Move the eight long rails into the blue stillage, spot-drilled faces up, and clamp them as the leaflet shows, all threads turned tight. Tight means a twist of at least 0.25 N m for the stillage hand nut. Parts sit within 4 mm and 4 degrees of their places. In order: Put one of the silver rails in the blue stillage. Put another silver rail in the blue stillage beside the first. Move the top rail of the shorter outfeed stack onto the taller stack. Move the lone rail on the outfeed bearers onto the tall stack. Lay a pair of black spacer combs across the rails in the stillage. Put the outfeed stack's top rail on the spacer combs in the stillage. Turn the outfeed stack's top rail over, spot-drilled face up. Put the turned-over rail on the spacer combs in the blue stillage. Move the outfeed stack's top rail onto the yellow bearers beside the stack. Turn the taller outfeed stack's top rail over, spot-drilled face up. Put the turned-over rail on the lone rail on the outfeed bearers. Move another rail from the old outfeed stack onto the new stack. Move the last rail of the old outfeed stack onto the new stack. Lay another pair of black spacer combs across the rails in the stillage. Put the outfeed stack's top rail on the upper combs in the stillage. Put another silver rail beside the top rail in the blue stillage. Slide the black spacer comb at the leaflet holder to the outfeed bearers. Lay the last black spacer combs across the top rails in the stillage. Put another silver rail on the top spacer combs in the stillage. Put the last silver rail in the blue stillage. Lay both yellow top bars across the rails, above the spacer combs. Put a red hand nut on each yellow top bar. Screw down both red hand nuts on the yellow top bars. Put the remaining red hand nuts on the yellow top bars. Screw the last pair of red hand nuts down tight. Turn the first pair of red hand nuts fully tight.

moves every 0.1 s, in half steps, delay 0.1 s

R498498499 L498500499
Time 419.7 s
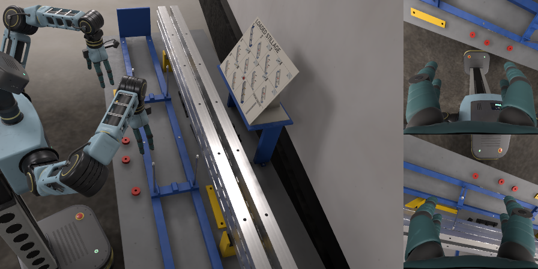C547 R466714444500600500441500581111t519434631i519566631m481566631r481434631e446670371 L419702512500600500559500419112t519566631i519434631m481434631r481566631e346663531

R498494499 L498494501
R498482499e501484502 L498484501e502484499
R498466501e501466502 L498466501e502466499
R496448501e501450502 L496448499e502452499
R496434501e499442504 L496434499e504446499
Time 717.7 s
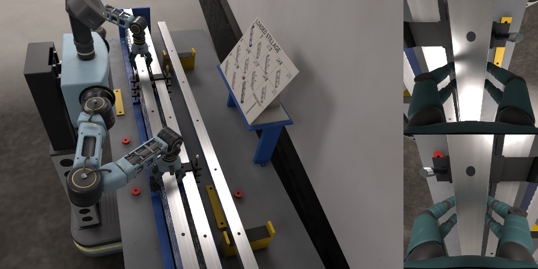C547 R495756430500600500596500529043t519471630i519530631m481530631r481471631e441693376 L442756605500600500404500471043t519530631i519470631m481470631r481530631e368685618

hold
hold
R496504499t500520494i500470490m500470490r500529490 L498502499t500481495i500530490m500530490r500471490
Rt500507499i500489498m500489498r500510498 Lt500493499i500511498m500511498r500490498
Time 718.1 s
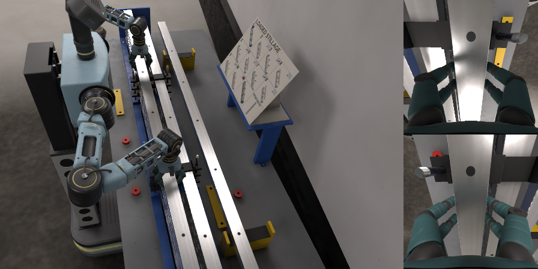C547 R495756430500600500596500529043t519471630i519530631m481530631r481470631e441693376 L442757605500600500404500471044t519530631i519470631m481470631r481530631e368685618

Rt500499500i500501500m500501500r500499500 Lt500501500i500499500m500499500r500501500
R498502499t500497500i500503500m500503500r500497500 Lt500503500i500497500m500497500r500503500
Rt500495500i500504500m500504500r500495500 Lt500505500i500496500m500496500r500505500
Rt500488500i500511500m500511500r500488500 Lt500512500i500489500m500489500r500512500
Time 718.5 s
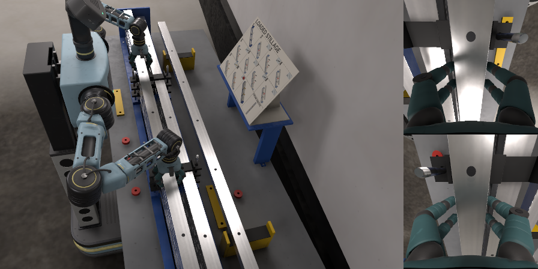C547 R495757430500600500596500529050t519467631i519534631m481534631r481468631e441693376 L442757605500600500404500471050t519533631i519467631m481466631r481533631e368685618

Rt500490500r500490500 Lt500510500r500510500
Ri500506500m500506500 Lt500506500i500494500m500494500
Lt500501500r500502500
hold
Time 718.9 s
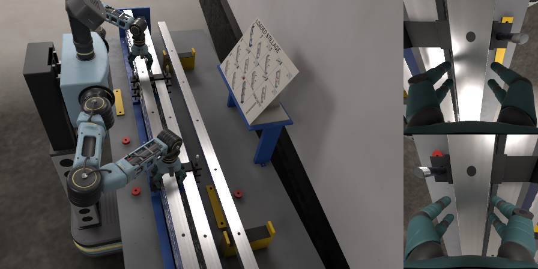C547 R495757430500600500596500529068t519458631i519542631m481542631r481458631e441693376 L442757605500600500404500471068t519542631i519458631m481458631r481542631e368685618

R498496501 L498494501
R500474500 L500470500
R504452501 L509446502
R529446508 L543444513
R559456519 L582460527
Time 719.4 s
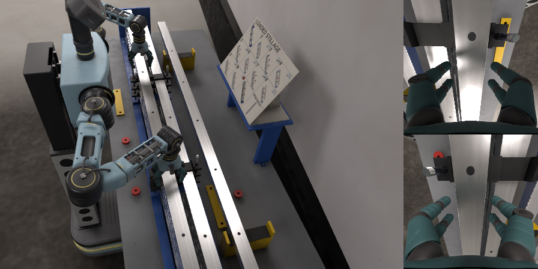C547 R496751430500600500596500529068t519458631i519542631m481542631r481458631e442693376 L443751605500600500404500471068t519542631i519458631m481458631r481542631e369686619

R591474528 L616484536
R612488535 L632504542
R617500538 L634524539
R614512536 L629538538
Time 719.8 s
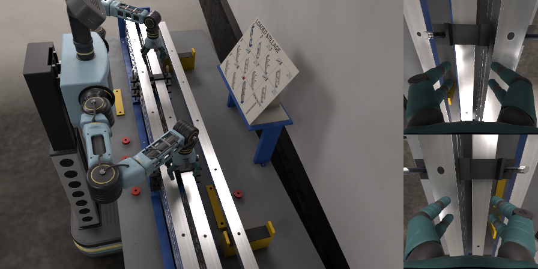C547 R512748435499600500596501529068t519458631i519542631m481542631r481458631e459691381 L464750612499600499404499471068t519542631i519458631m481458631r481542631e389691626

R607530534 L622554536
R600548532 L616566534
R598562531e582504556 L611576533
R596570529e577506559 L600576530
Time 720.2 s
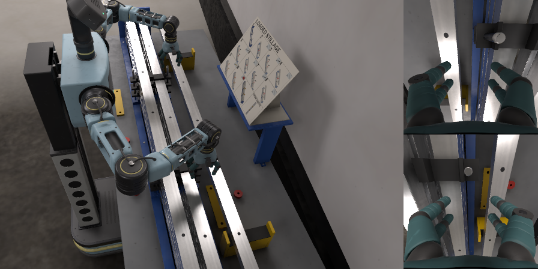C547 R530755441498600500596502529068t519458631i519542631m481542631r481458631e475692389 L484760617499600499404498471068t519542631i519458631m481458631r481542631e408698626

R593570528e572508565 L573556523e573522486
R586566524 L541532513
R561546516
R534526509
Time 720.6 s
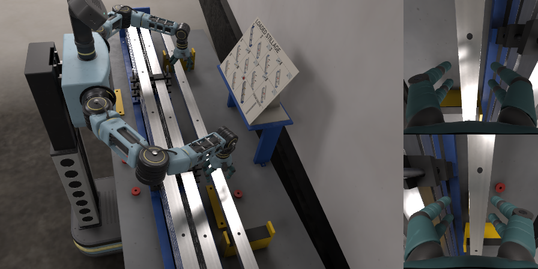C547 R545766445498600500596502529068t519458631i519542631m481542631r481458631e486693400 L494767620499600499404499471068t519542631i519458631m481458631r481542631e418701624

hold
R502504499
hold
hold
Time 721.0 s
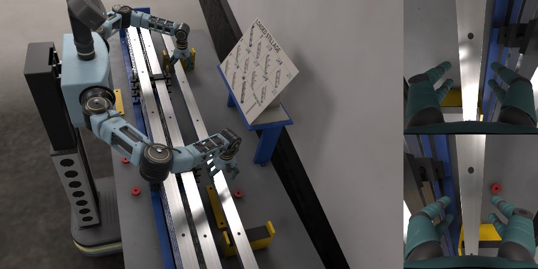C547 R546767446500600500596500529068t519458631i519542631m481542631r481458631e487694401 L493767620500600500404500471068t519542631i519458631m481458631r481542631e417701624

hold
hold
R498528501 L498530501
R498558501 L498558501
R500572500 L498572501
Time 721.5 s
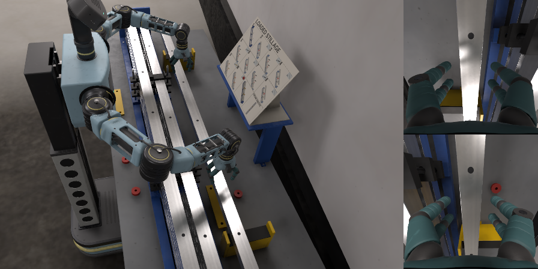C547 R546769446500600500596500529068t519458631i519542631m481542631r481458631e487695402 L494769620500600500404500471068t519542631i519458631m481458631r481542631e418702624

R500562500 L500562500
R499540498 L499540498
R496520499 L498520499
hold
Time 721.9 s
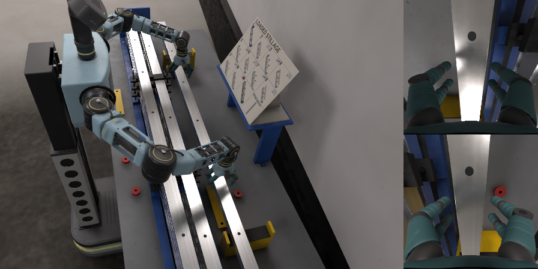C547 R547779446499600500596501529068t519458631i519542631m481542631r481458631e488698403 L494779620500600500404500471068t519542631i519458631m481458631r481542631e419705623

hold
hold
hold
Rt500506500i500495500m500495500r500506500 Lt500495500i500505500m500505500r500495500
hold
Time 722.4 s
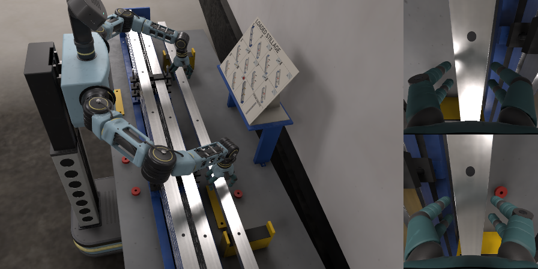C547 R547780446500600500596500529066t519459631i519542631m481542631r481459631e488698403 L494780621500600500404500471066t519541631i519459631m481459631r481541631e419705623

Rt500506500i500495500m500495500 Lt500495500i500505500r500495500
Rt500505500i500495500m500495500r500505500 Lt500495500i500505500m500505500r500495500
Rt500505500i500495500m500495500r500505500 Lt500495500i500505500m500505500r500495500
Rt500505500i500495500m500495500r500505500 Lt500495500i500505500m500505500r500495500
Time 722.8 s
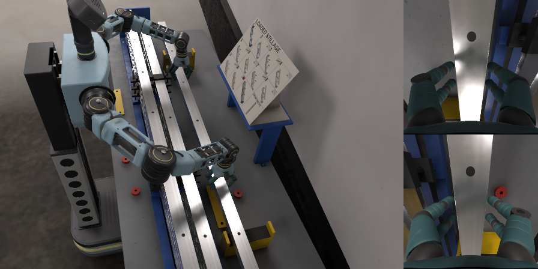C547 R546780446500600500596500529052t519466631i519535631m481535631r481465631e488698403 L494780621500600500404500471053t519534631i519465631m481465631r481535631e419705623

Rt500505500i500495500m500495500r500505500 Lt500495500i500505500m500505500r500495500
Rt500500501i500495500m500495500r500505500 Lt500495500i500505500m500505500r500495500
Ri500495500m500495500r500505500 Lt500501500i500505500m500505500r500495500
Rt500509498i500486497m500486497r500513497 Lt500495499i500509498m500509498r500492498
Rt500520494i500472491m500472491r500528491 Lt500484496i500523493m500523493r500477493
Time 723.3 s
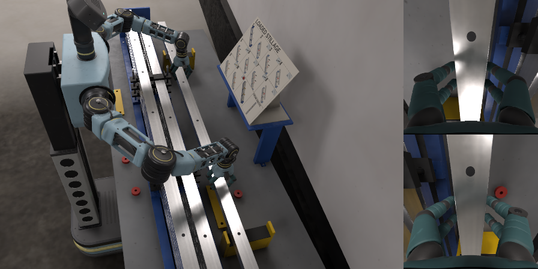C547 R547780446500600500596500529046t519469631i519531631m481531631r481469631e488698403 L494780621500600500404500471047t519532631i519469631m481469631r481532631e419705623

Rt500527490i500461483m500461483r500540483 Lt500474492i500536486m500536486r500464486
Ri500462484 Lt500473491i500538484m500538484r500461484
Rt500525492r500538484
R500482500 L498482499
R500454500 L498454499t500475492
R500418500 L499418498
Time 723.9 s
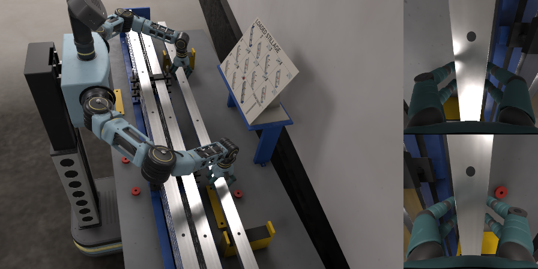C547 R547780446500600500596501529043t519471630i519530631m481530631r481471631e488698403 L494780620500600500404500471044t519530630i519470631m481470631r481530631e419705623

R496380499e491458484 L498380499
R491352498 L493352498e496458507
R493344498 L493344498
R493344498 L491346498
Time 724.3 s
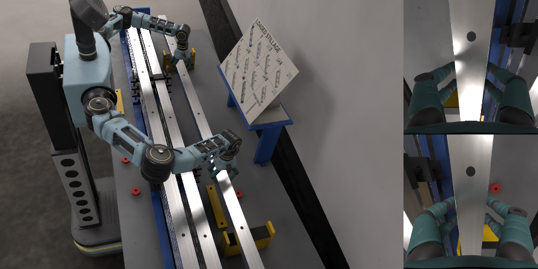C547 R547762446500600500596500529043t519471630i519530631m481530631r481471631e486691399 L494762621500600500404500471044t519530630i519470631m481470631r481530631e416699625

R488352495 L488352495
R463372488 L463372488
R427404477 L427404477
R391438466 L391438466
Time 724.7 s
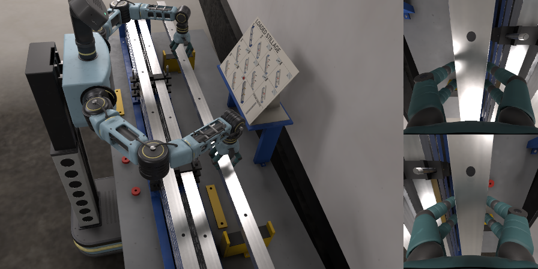C547 R544740445500600500596500529043t519471630i519530631m481530631r481471631e482686396 L491740620500600500404500471044t519530630i519470631m481470631r481530631e412694626

R370466460 L368466460
R365488457 L366488459
R372508459 L370508460
R398538469 L398538469
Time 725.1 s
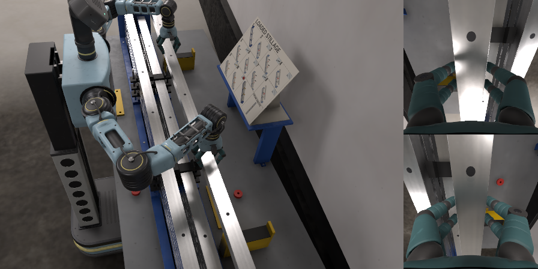C547 R524736439501600500596499529043t519471630i519530631m481530631r481471631e467689384 L471736614501600501404501471044t519530630i519470631m481470631r481530631e393691626

R436574481 L436572481
R470582490 L470580490
R491560496 L491560496
R498526499 L496526499
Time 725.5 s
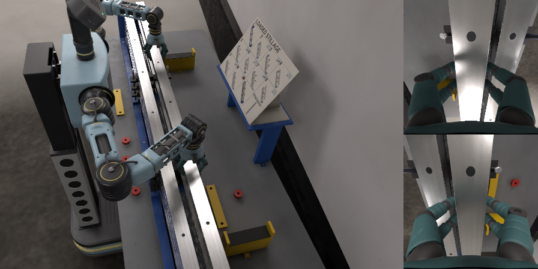C547 R514747436500600500596500529043t519471630i519530631m481530631r481471631e460692381 L461747610500600500404500471044t519530630i519470631m481470631r481530631e386690625

hold
L491494498
hold
hold
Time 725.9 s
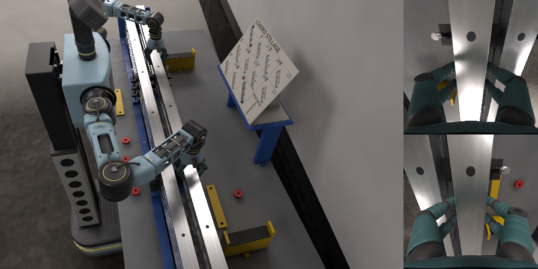C547 R514750436500600500596500529043t519471630i519530631m481530631r481471631e460692381 L461750610500600500404500471044t519530630i519470631m481470631r481530631e385690625

hold
R498510499 L498508501
R496526499 L496524499
R493532498 L496530499
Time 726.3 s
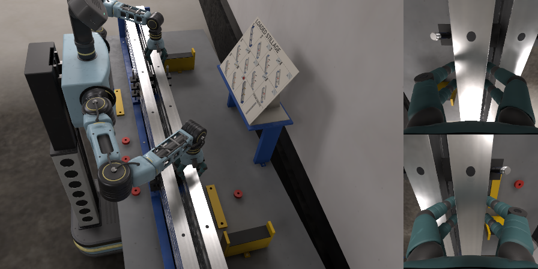C547 R514751436500600500596500529043t519471630i519530631m481530631r481471631e460692381 L461751611500600500404500471044t519530630i519470631m481470631r481530631e386691625

R493526498 L496524499
R496512499 L498512499499502498500
R496502499 L496502499
hold
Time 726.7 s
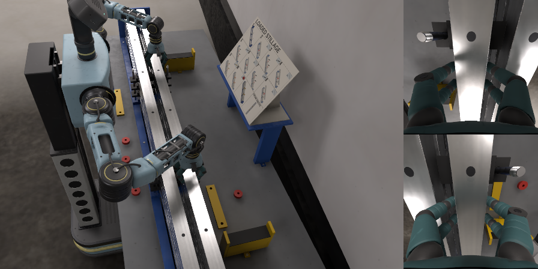C547 R514756436500600500596500529043t519471630i519530631m481530631r481471631e460692381 L461756611500600500404500471044t519530630i519470631m481470631r481530631e386691625

L496496499500500500500
hold
hold
R498506499t500513497i500479495m500479495r500520495 L496504499t500487497i500521494m500521494r500480494
Rt500499500i500499500m500499500r500499500 Lt500501500i500501500m500501500r500501500
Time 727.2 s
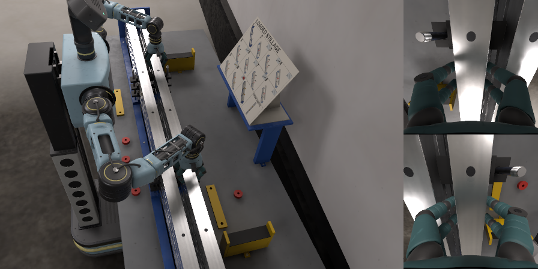C547 R514756436500600500596500529043t519471630i519530631m481530631r481470631e460692381 L461756611500600500404500471044t519530630i519470631m481470631r481530631e386691625

Rt500498500i500502500m500502500r500498500 Lt500502500i500498500m500498500r500502500
R498504499t500496500i500504500m500504500r500496500 Lt500504500i500497500m500497500r500504500
Rt500492500i500507500m500507500r500492500 Lt500508500i500493500m500493500r500508500
Ri500507500m500507500r500492500 Li500493500m500493500
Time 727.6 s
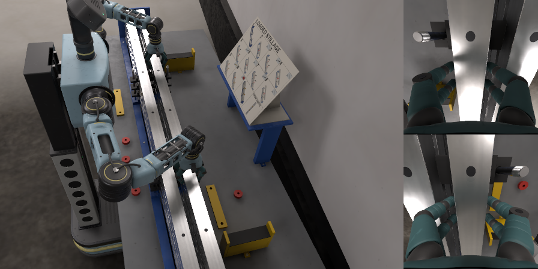C547 R514757436500600500596500529053t519466630i519535631m481535631r481466631e461692381 L461757611500600500404500471053t519535630i519465631m481465631r481534631e386691625

Rt500495501i500504500m500505500r500495501 Lt500504501i500495500m500495500
Rm500502500r500498500 Li500498500m500498500
R498484501 L500486500
R498456501 L500466500
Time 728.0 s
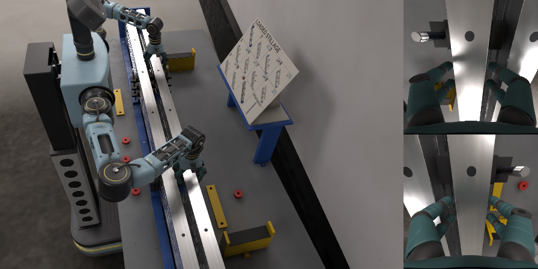C547 R514757436500600500596500529062t519460631i519539631m481539631r481461631e461692381 L461757611500600500404500471062t519539631i519461631m481461631r481539631e386691625

R515436500 L504442501
R542432501 L513426503
R577448501500502500500 L527418507
R607470503e574480541 L543414511e526506505
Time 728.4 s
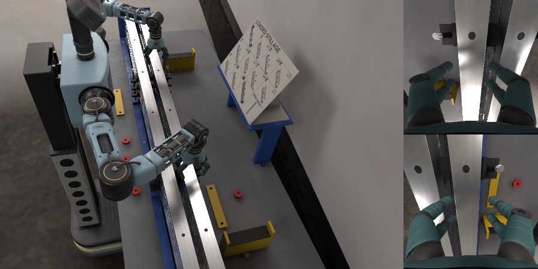C547 R519747436500600500596500529062t519460631i519539631m481539631r481461631e464691383 L463746611501600500404501471062t519539631i519461631m481461631r481539631e387691625

R623498503 L542428509e548504509
R627524501499502498500 L531450506e537502506
R608554501 Le522502504
R579588501499502496500 L502490501
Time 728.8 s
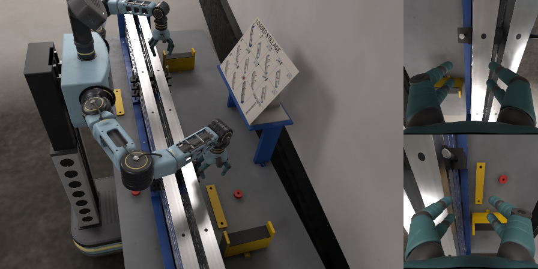C547 R540749436498600500596502528062t519461631i519539631m481539631r481461631e478689392 L469737612500600500404500471062t519539631i519461631m481461631r481539631e393691627

R550614500
R525630499
R510638499
R501640498
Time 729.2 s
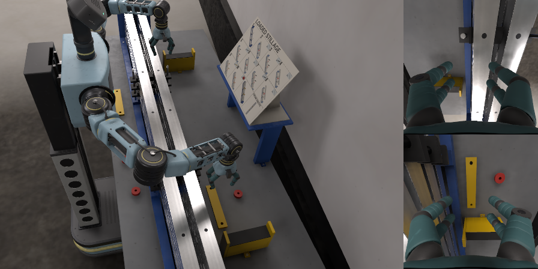C547 R546769437499600500596501527062t519461631i519539631m481539631r481461631e484694398 L469736613500600500404500471062t519539631i519461631m481461631r481539631e394691627

R498638499
R495634497
R496612499
R496574499e512524521
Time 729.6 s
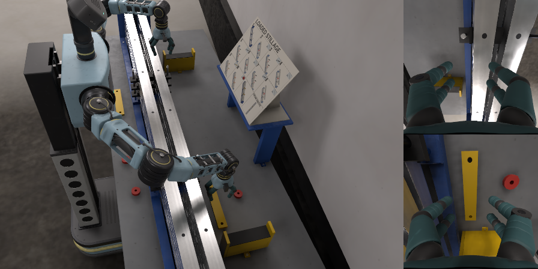C547 R546791437499600500596501527062t519461631i519539631m481539631r481461631e487702402 L469736613500600500404500471062t519539631i519461631m481461631r481539631e394691627

R496538499
hold
hold
R498500499
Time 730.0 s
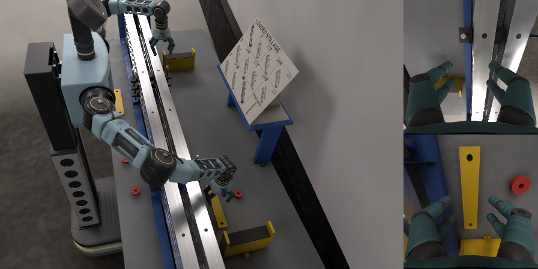C547 R546795437500600500596500527062t519461631i519539631m481539631r481461631e488703404 L469736613500600500404500471062t519539631i519461631m481461631r481539631e394691627

hold
hold
R498524499
R497548497
R497562497
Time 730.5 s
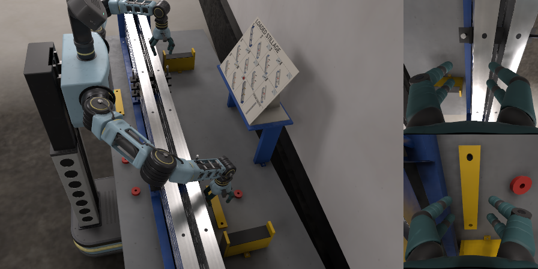C547 R546799436500600500596500527062t519461631i519539631m481539631r481461631e488704405 L469736613500600500404500471062t519539631i519461631m481461631r481539631e394691627

R497558497
R498548499
R498538499
R498524501
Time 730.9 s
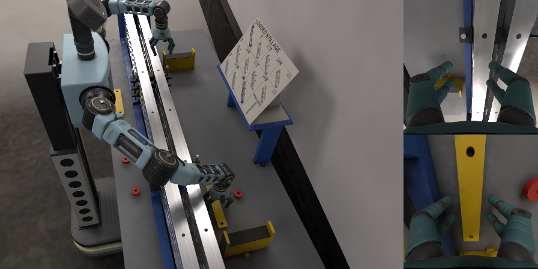C547 R546808436500600500596500527062t519461631i519539631m481539631r481461631e490709408 L469736613500600500404500471062t519539631i519461631m481461631r481539631e394691627

R498512499
hold
Rt500501500
hold
hold
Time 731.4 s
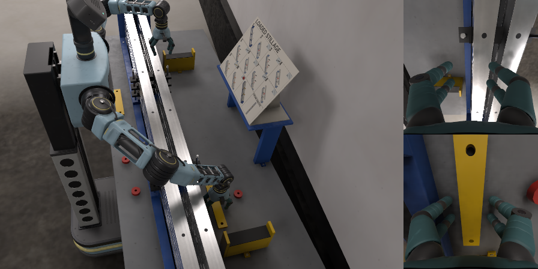C547 R546809436500600500596500527062t519461631i519539631m481539631r481461631e490710409 L469736613500600500404500471062t519539631i519461631m481461631r481539631e394691627

Rt500505500i500495500m500495500r500505500
hold
Rr500505500
Rt500505500i500495500m500495500r500505500
Rt500505500i500495500m500495500r500505500
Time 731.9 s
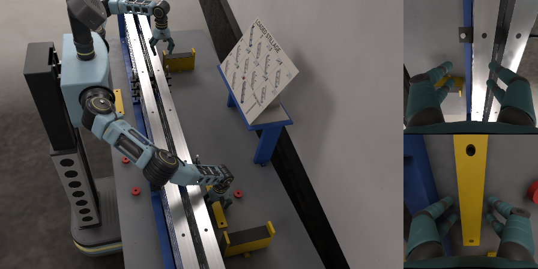C547 R546809436500600500596500527055t519463631i519535631m481536631r481466631e490710409 L469736613500600500404500471062t519539631i519461631m481461631r481539631e394691627

Rt500505500i500495500m500495500r500505500
Rt500505500i500495500m500495500r500505500
Rt500505500i500495500m500495500r500505500
Rt500505500i500495500m500495500r500505500
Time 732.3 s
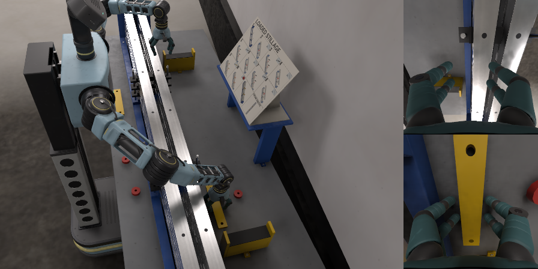C547 R546809436500600500596500527048t519467631i519531631m481533631r481472631e490710409 L469736613500600500404500471062t519539631i519461631m481461631r481539631e394691627

Rt500505500i500495500m500495500r500505500
Rt500505500i500495500m500495500r500500501
Rt500505500i500495500m500495500r500499500
Rt500506500i500498500m500495500
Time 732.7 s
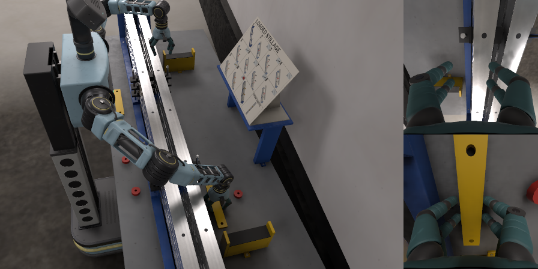C547 R546809436500600500596500527040t519471631i519528631m481528631r481473631e490710409 L468736613500600500404500471062t519539631i519461631m481461631r481539631e394691627

Rt500506500i500500499m500494500
Rt500506500
Rt500506500m500499500
Rt500510497i500485497m500485496r500514497
Rt500519493i500471490m500470488r500529490
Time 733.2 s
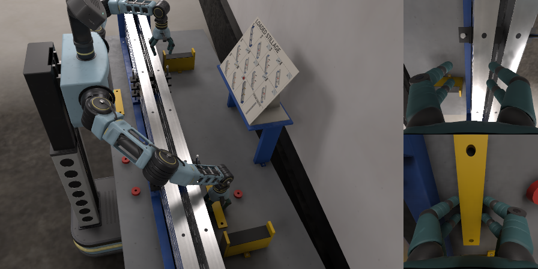C547 R546809436500600500596500527036t519475632i519527631m481527632r481474631e490710409 L468736613500600500404500471062t519539631i519461631m481461631r481539631e394691627

Rt500526489i500461482m500460480r500537482
hold
hold
Rt500524490m500462481
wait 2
R498488501
R498464501
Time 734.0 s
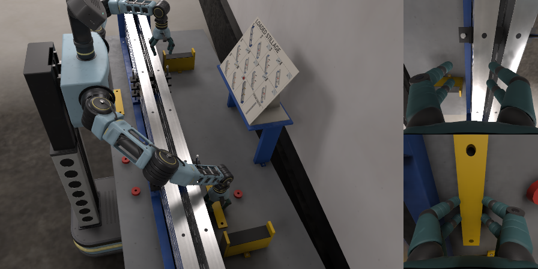C547 R546809436500600500596500527033t519476630i519526631m481525631r481476631e490710408 L469736613500600500404500471062t519539631i519461631m481461631r481539631e394691627

R498432501
R493402504e491450467
R490380509
R487368514
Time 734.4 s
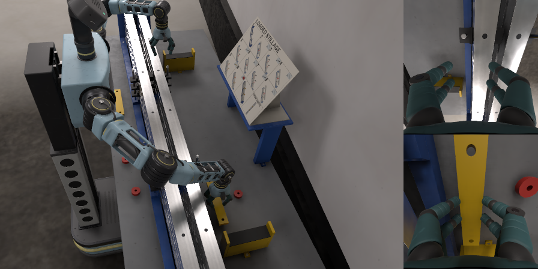C547 R545796437501600500596500527033t519476630i519526631m481525631r481476631e488703403 L469736613500600500404500471062t519539631i519461631m481461631r481539631e394691627

R488362516
R486362516501498502500
R485360515
R485360515
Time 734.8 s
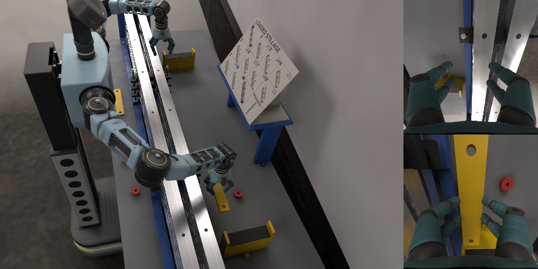C547 R544774439501600500596499528033t519476630i519526631m481525631r481476631e483695397 L469736613500600500404500471062t519539631i519461631m481461631r481539631e394691627

R486360516
R486360516e492462494
R486362516498498501500e498462499
R486364516e498462501
